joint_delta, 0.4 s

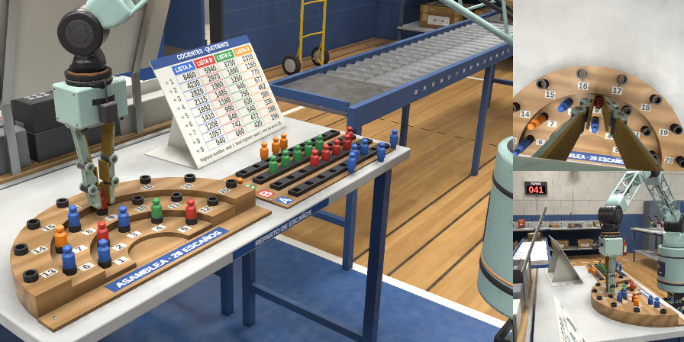R joints -42 55 74 0 51 42, 732 643 919, 0 0 -100, 0 -100 0, 20. Torso joints 150. Base. Camera -308 1374 1487, 59 -71 -39, -76 -64 0

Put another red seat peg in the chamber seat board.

R500501500500499500513 B500500500
